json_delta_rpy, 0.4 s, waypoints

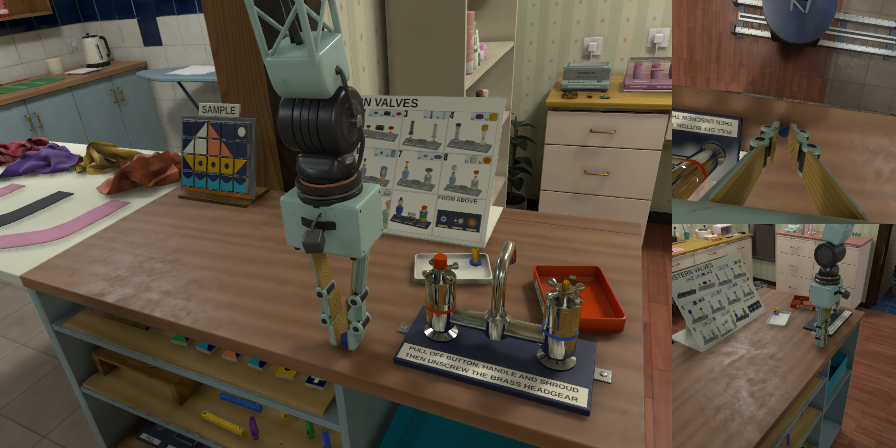R 678 -12 890, 0 0 -100, 0 100 0, 18. Camera 142 -331 1399, 77 45 -46, 46 -88 -10

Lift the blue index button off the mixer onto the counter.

{"arm": {"position": {"x": 0.0, "y": 0.1, "z": -5.0}, "rotation": {"roll": 0.0, "pitch": -0.1, "yaw": 0.0}, "grip": 0.05}}
